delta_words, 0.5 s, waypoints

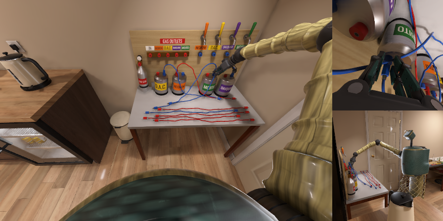R 438 463 897, -27 82 51, -86 2 -51, 26. Base. Camera 686, 0 72 69, 100 0 0

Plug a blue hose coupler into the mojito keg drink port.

R up 1 tipaway 0 close 26 B500500500
